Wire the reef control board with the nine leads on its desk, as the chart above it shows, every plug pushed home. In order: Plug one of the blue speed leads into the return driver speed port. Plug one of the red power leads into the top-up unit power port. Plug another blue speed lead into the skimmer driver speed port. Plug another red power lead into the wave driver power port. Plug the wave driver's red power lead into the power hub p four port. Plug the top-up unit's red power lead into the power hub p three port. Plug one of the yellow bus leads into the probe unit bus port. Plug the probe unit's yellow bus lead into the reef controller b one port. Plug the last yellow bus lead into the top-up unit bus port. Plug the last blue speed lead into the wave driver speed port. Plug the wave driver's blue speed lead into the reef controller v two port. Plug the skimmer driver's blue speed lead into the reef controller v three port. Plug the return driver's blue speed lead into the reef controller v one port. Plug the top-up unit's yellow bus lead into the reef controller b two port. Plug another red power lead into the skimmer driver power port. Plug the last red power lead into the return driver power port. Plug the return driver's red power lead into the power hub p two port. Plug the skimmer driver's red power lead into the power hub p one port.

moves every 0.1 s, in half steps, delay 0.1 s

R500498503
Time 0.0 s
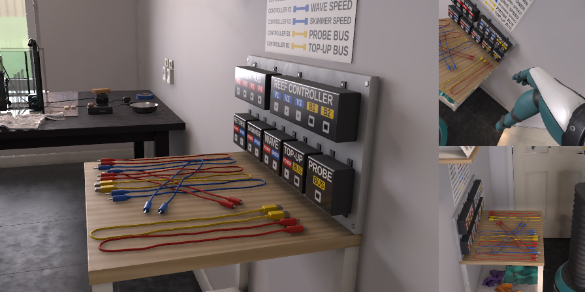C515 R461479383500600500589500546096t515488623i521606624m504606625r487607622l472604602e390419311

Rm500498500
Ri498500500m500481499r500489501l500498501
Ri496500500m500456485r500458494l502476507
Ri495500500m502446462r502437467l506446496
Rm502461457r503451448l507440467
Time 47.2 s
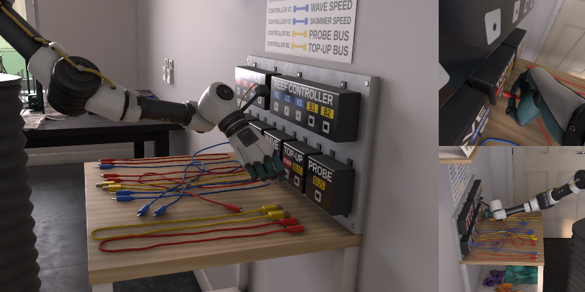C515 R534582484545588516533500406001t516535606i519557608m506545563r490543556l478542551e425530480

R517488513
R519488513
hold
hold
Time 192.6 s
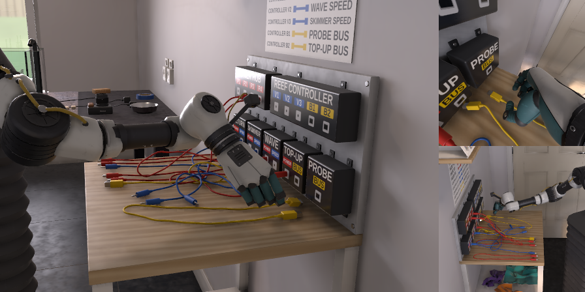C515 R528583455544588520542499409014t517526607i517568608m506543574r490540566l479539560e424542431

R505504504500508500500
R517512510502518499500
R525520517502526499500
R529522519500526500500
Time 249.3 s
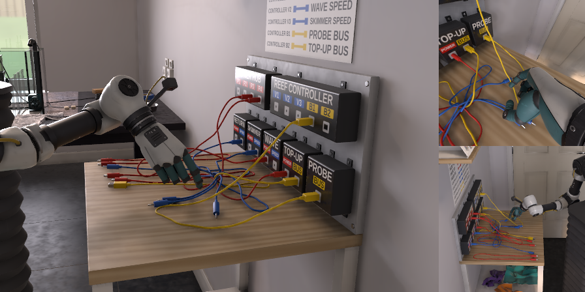C515 R485580474537587532555507417019t518528606i521580626m506543574r490540566l478540559e395551425

R497536502
R500530503500500500500
R500520500
R501508494
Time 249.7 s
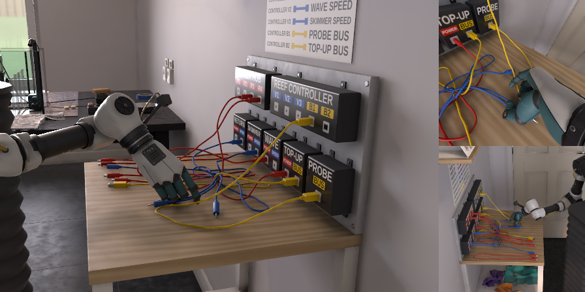C515 R483588474534587535560509421019t518528606i521580626m506543574r490540566l478540559e391551424

R502500486
R505498476
R508498470
R510498463
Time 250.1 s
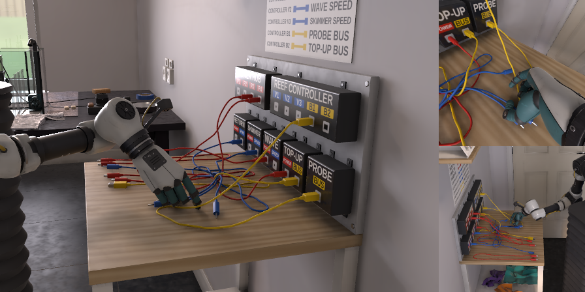C515 R484589472534587535560509421019t518528606i521580626m506543574r490540566l478540559e392549421

R511498460i500501499
R511498457i500502499
R511498457i499503499
R512496459i500501500
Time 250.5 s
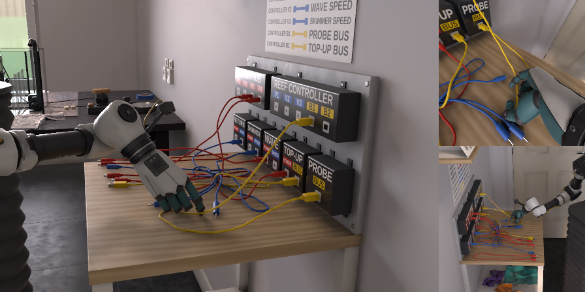C515 R486590463534587535560509421019t518528606i521580625m506543574r490540566l478540559e397542410

R509494469i500500501
R503490488
R500480507
R504470522i500499500
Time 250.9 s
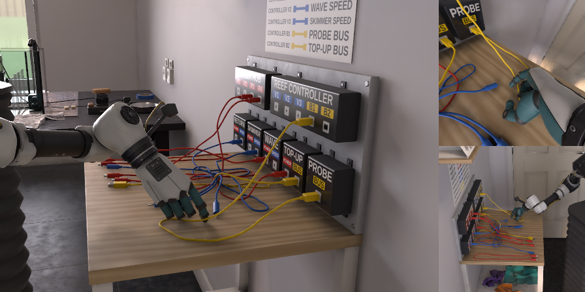C515 R488589457534587536560509421019t518528606i521581625m506543574r490540566l478540559e401533402

R512464533
R519468546
R523470552
R526472556
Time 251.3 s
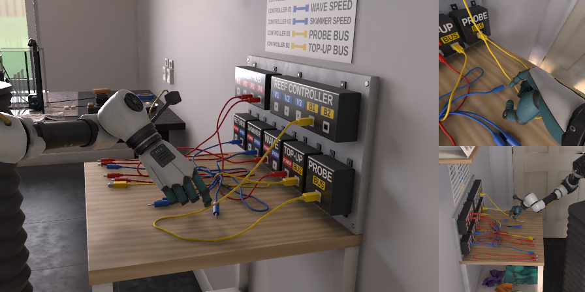C515 R490583462534587536560509421019t518528606i521580625m506543574r490540566l478540559e403536406

R534478560
R547492572
R546516566
R529540543
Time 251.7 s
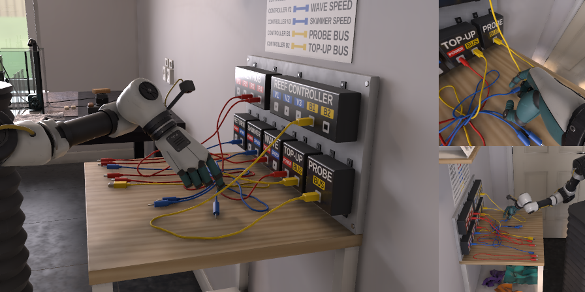C515 R497580474534587535560509421019t518528606i521580625m506543574r490540566l478540559e406547424

R509550516
R500540503
R494522499
R489508498
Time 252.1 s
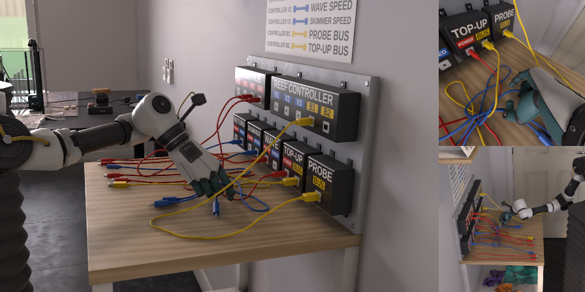C515 R501588480534587535560509421019t518528606i521580625m506543574r490540566l478540559e405551435

R483500497
R473498497
R465498496
R459498495
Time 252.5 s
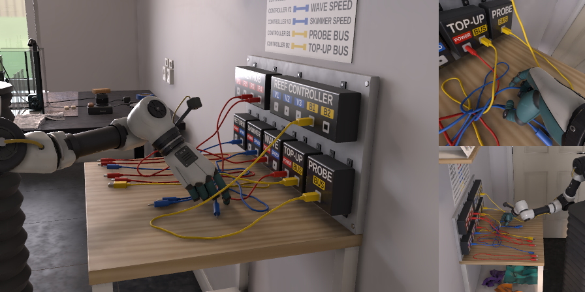C515 R499589479534587535560509421019t518528606i521580625m506543574r490540566l478540559e402552434

R455498493
R454498491
R456498490
R456498490i499501500
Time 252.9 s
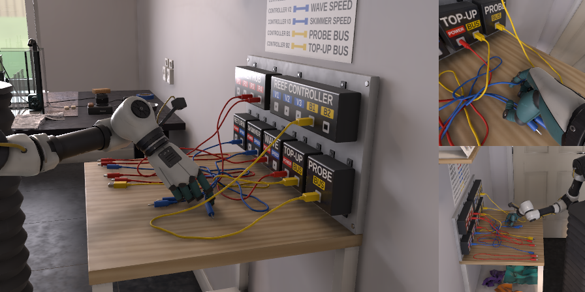C515 R490589477534587535560509421019t518528606i521580625m506543574r490540566l478540559e395552430

R464496492
R482490496
R498478501
R505464504i501499500
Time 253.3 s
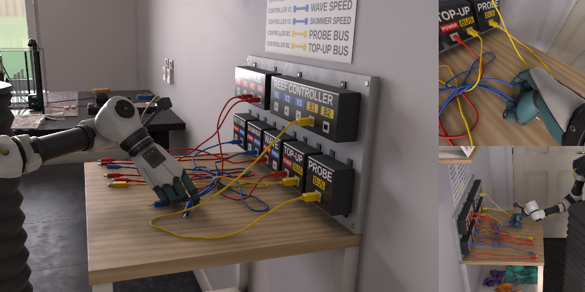C515 R483589476534587535560509421019t518528606i520581625m506543574r490540566l478540559e390552426

R505464504
R502476503
hold
hold
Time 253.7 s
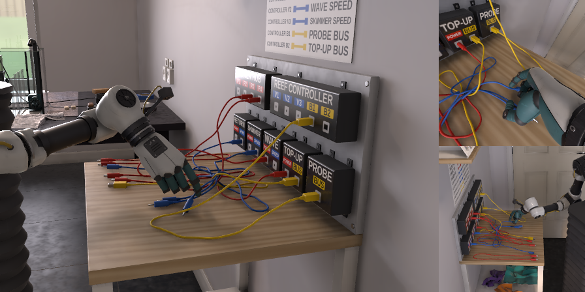C515 R484583476534587535560509421019t518528606i521580625m506543574r490540566l478540559e393551425

hold
hold
hold
R501500502
hold
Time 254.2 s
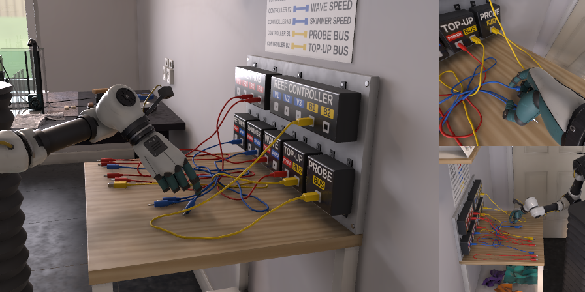C515 R484583476534587535560509421019t518528606i521580625m506543574r490540566l478540559e393551425

hold
R500496503
hold
hold
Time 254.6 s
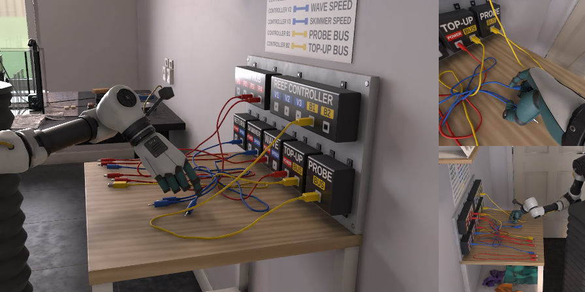C515 R484584476534587535560509421019t518528606i521580625m506543574r490540566l478540559e394551425

hold
hold
hold
hold
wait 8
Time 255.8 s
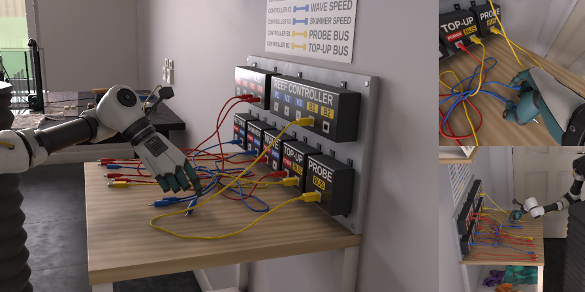C515 R484583476534587535560509421019t518528606i521580625m506543574r490540566l478540559e394551425

hold
hold
hold
hold
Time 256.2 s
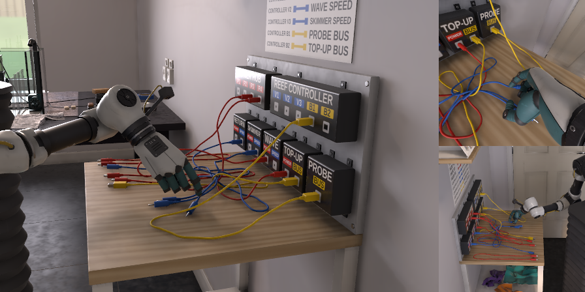C515 R484583476534587535560509421019t518528606i521580625m506543574r490540566l478540559e394551425

hold
R500478507498492501500t499499500i497503498
R505462514498484504500i495499485
R508462521496474505500t500499500i496497483
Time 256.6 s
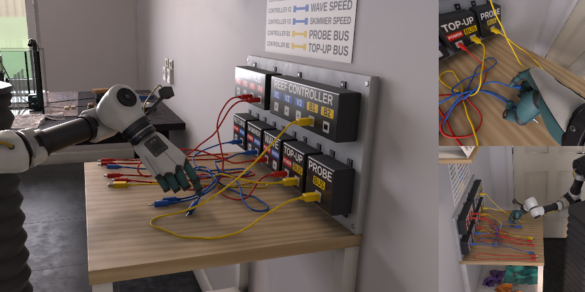C515 R484582476533587536561509422019t518528606i520581625m506543574r490540566l478540559e394551425

R509478526495466506500i498495487
R508486531494456509500i500492495
R503488535493450510500
R498488538494442512500i501495500
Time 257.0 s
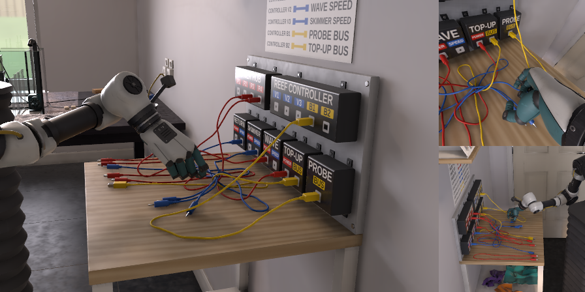C515 R486578481520590539577510437017t518527606i516574608m506543574r490540566l478540559e401547421

R493490542493436515500t499498500i500500501
R489492540493430518500t500504498i501494498m500500499r500500499l501500499
R486494538493428518500t500501500i500497500m499500500r500501500l501499501
R487496529496426518500t500507498i501492497m500500499r500500499l501500499
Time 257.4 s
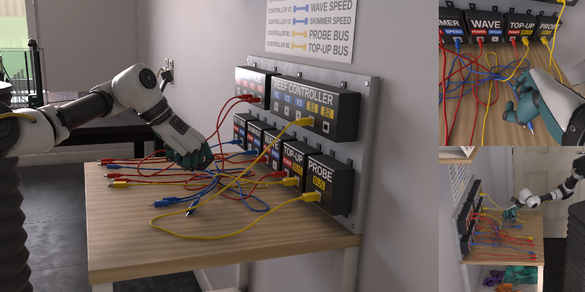C515 R484576488494593537595516475014t517527606i517569607m506543574r490540566l478540559e410540416

R492498526497424517500t500498501i500500501m500500501r500500501l500500501
R496498518501422512500t500498501i500502501
R495500511504422509500
R490500500507424510500
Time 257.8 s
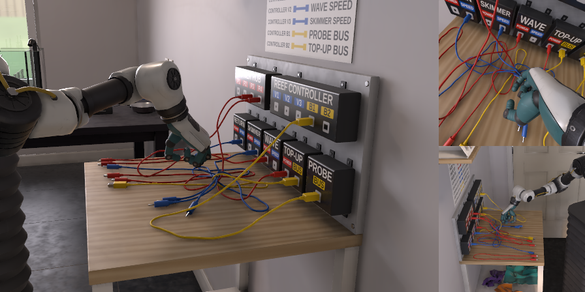C515 R481576493467591525593526526011t517528606i518565607m506543574r490540566l479539560e420532413

R482498493511424512500
R474496482512424513500
R470494472514426512500
R478494467517430510500
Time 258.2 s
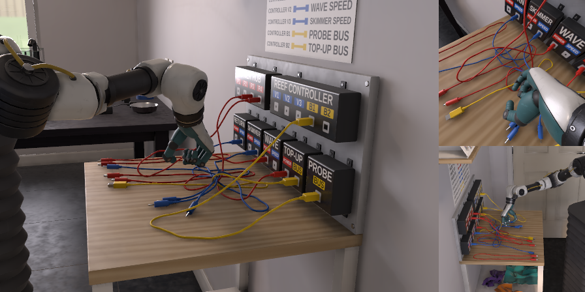C515 R477576491452587508564529571013t517527606i518567608m506543575r490540566l479539560e428524412

R493494463519436509500
R514496462520446503500
R532502462523454498500
R541510465525464494500
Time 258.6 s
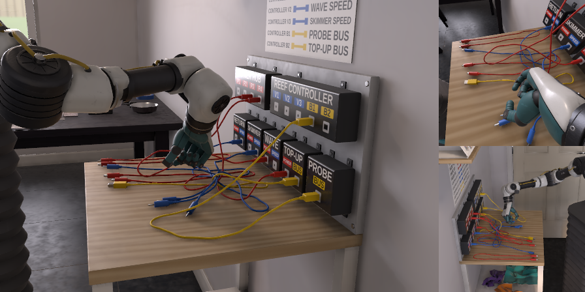C515 R475576484446584496529523593013t517527606i518567608m506543575r490540566l479539560e432522416

R543520471525470494500
R530528480521478495500
R517532490515484497500
R505522496508492497500
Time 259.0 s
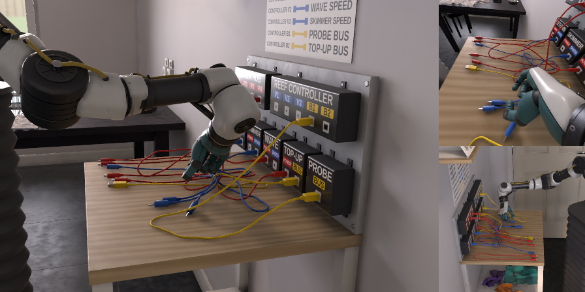C515 R484580477450587499505504600013t517527606i518567608m506543575r490540566l479539560e436525425

R500506500
hold
hold
hold
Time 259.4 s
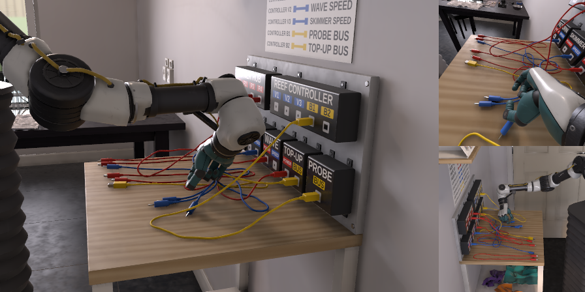C515 R485583477451587501501500600013t517527606i518567608m506543575r490540566l479539560e437526428

hold
R497496500
hold
hold
R496496501
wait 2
R482504506490502500500
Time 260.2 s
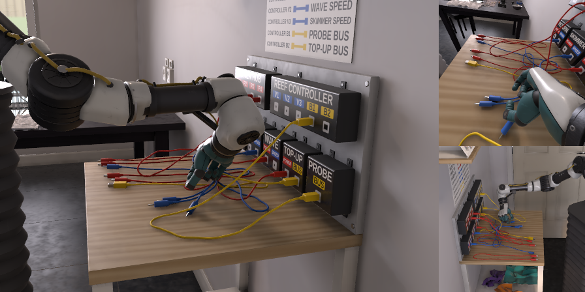C515 R485583477452587500501500600013t517527606i518567608m506543575r490540566l479539560e437526428

R468512511480506500500
R458516513473506500500
R459516512474506502500
R467522509483504500500
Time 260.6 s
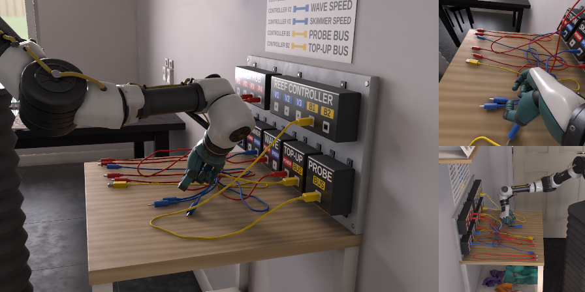C515 R480585478451587492504511599013t517527606i518567608m506543575r490540566l479539560e434528425

R476528505
R486528501
R492520499
R496512501
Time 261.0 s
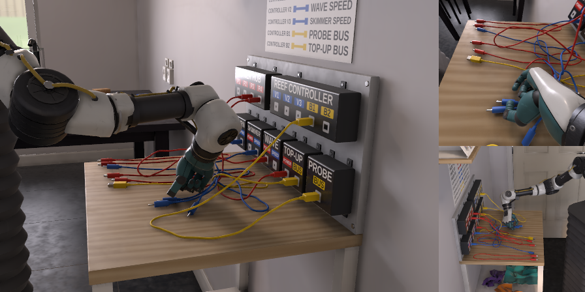C515 R475591479451586486506519598013t517527606i518567608m506543575r490540566l479539560e430532426

R497506502
R498500514500508500500
R497496530502518499500
R497498537512522499500
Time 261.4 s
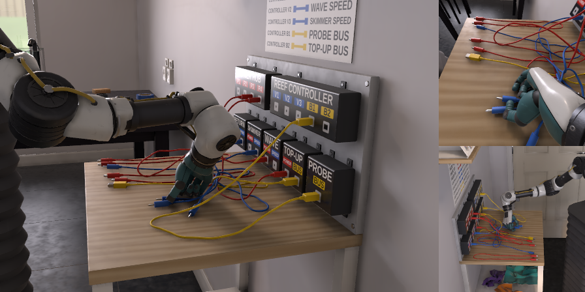C515 R475593480450586487508519598013t517527606i518567607m506543575r490540566l479539560e429533427

R499504536520522497500
R502504526526518496500
R500502517525512494500
R501500504516502495500
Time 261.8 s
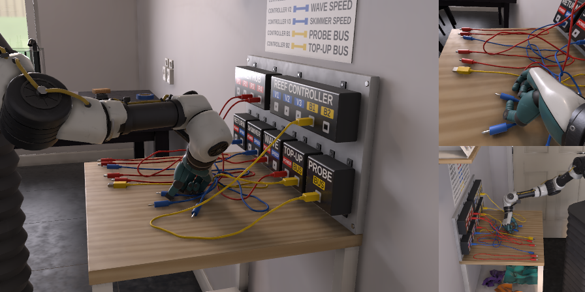C515 R475594487451587504522507597012t517527606i518566607m506543575r490540566l479539560e427533423

R498500497506496498500
R496498495
hold
hold
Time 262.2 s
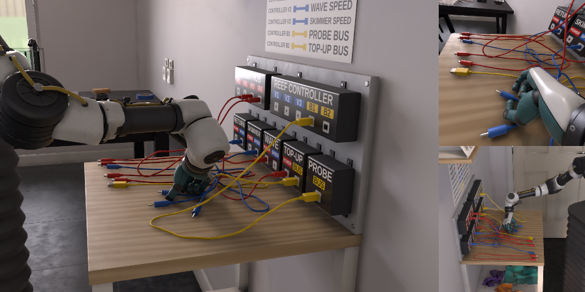C515 R475594487453588511522500598012t518528606i518567608m506543575r490540566l479539560e427532422

Rt499498501
hold
Rt500502501i500497500
R496498501t500504500i500495500
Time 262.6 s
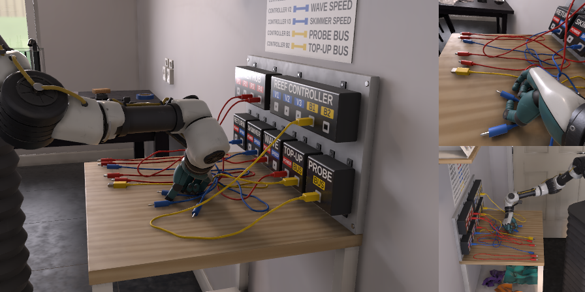C515 R475594487453588511522500598013t517528606i518567608m506543575r490540566l479539560e427532421

R491500501t500504500i500495500
Rt500503500i501495500
Rt500502500i501495500
Rt500502500i501495500
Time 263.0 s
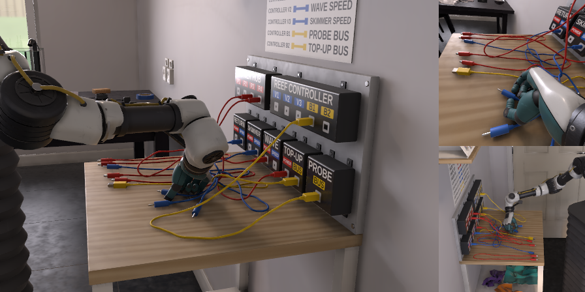C515 R475594487453588510522500598006t518531606i518562608m506543575r490540566l479539560e427532421

Rt500502500i500495500
Rt500500499i500498500
R498498501t500507497i501493496m500500498r500500498l500500498
R497492500t501513494i502488493m500500497r500500497
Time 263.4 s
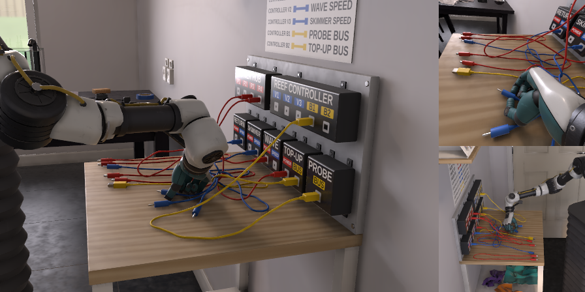C515 R475594487453588511522500598003t518532606i519557608m506543575r490540566l479539560e427532421

R498482501t502515493i503487492m500500497r500500497l501500497
R501468502t501509496i502491495m500500497r500500497
R504460502t501506498i501493497m500500497r500500497l501501497
R508450501m500500497r500500497
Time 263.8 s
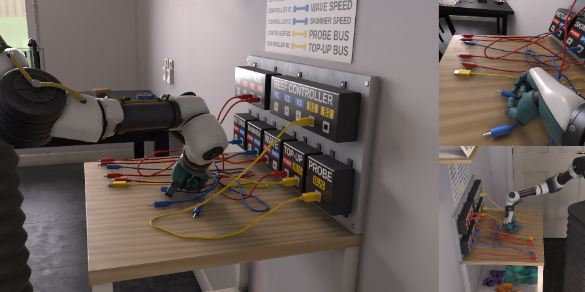C515 R475591487453588510522500598000t517535605i519556607m506543571r490540563l479539557e427530419

R511446502m500500497r500500497l500500498
R508456501m500500497r500500497l500500498
hold
R498494501m500500497r500501498l500501498
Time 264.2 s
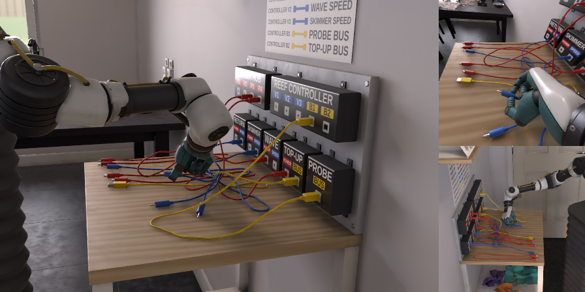C515 R477582487453588510522500598001t517534606i518557608m506543567r491540559l479540554e430525416

hold
hold
R501488504495506504500m500501498r499501499l500501499
R504476505489516505500
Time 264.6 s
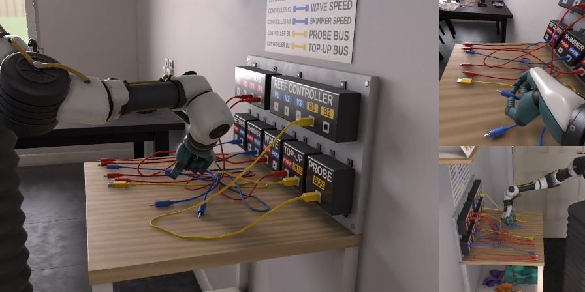C515 R477582487453588511522500598001t517534606i518557608m506543564r491541557l479541552e430524416

R504466509482526506500
R503462510477534509500m500501500r500502499
R503466518475544510500t501507497
R504472519474554509500t501509496i502491495
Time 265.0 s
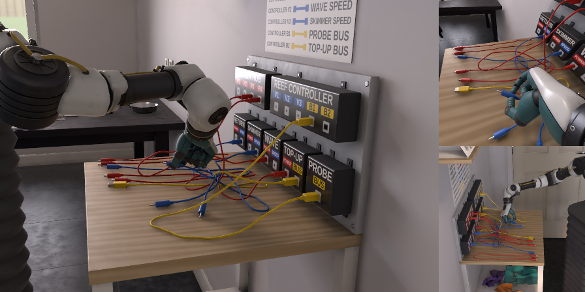C515 R478577488450586509537512592001t517534606i518557608m506545563r490542556l478542551e431521413

R507488520478564507500t501510495i502489494
R511498519479570505500t502512494i503488492
R515506517481574504500t502513493i503487491
R517506513485574503500t502514492i503486490
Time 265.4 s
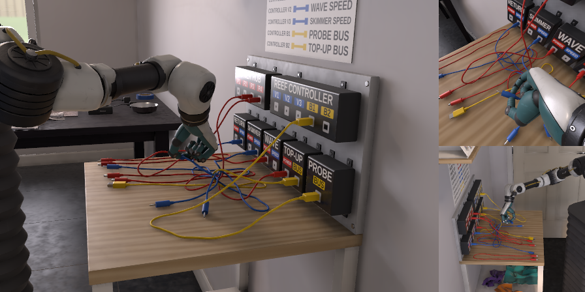C515 R479574492450585515566526571001t517535606i518556608m506545563r490543556l478542551e429521411

R515500507487576502500i503486491
R514492502490576503500
R513484501491578501500
R512480499493576500500
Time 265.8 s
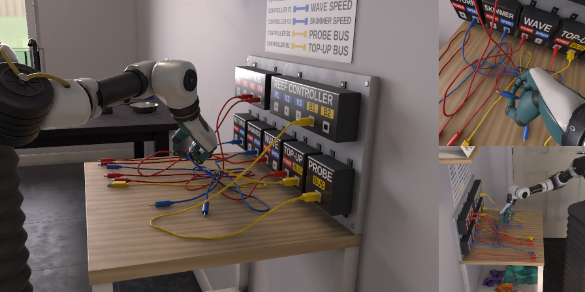C515 R483574494459586530591533526001t517535606i519556608m506545563r490543556l478542551e424529413

R512478499496576498500
R516480498499576496500
R526486498501578494500
R534492500502576493500
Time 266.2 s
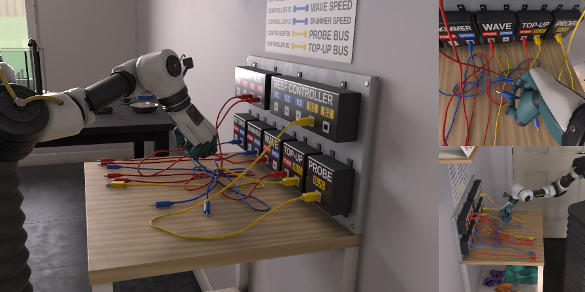C515 R488570494484588546589533469001t517535606i519556608m506545563r490543556l478542551e419538421

R547500503504572495500
R556506506505570494500
R561508510506562495500
R561508512505554496500
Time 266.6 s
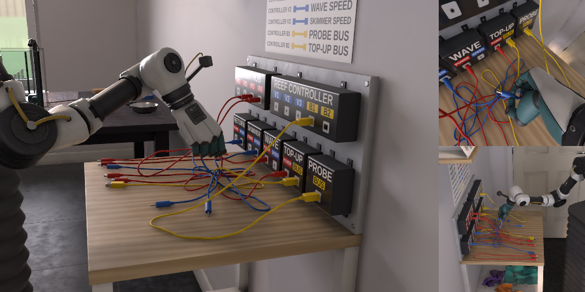C515 R498570494512586550564531430001t517535606i519556608m506545563r490543556l478542551e416547439

R559504514505548496500
R559506516505542496500
R563524518504534495500
R565544522502526496500
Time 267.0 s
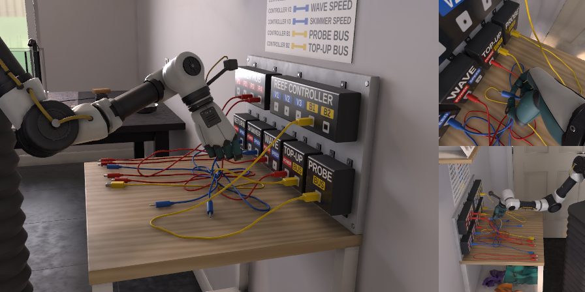C515 R510572496529584546540533415001t517535606i519556608m506545563r490543556l478542551e421547455

R553550518
R535540514t503515492i503485490
R516522505
R504506502t502514493i502486492
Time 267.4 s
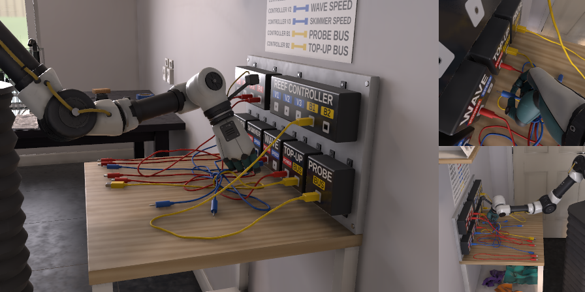C515 R523581500537583543528534410001t517535606i519556608m506545563r490543556l478542551e425543467

Rt502509496i502490495
R496496501502502499500t501507497i501492496
hold
R497498500500500500500
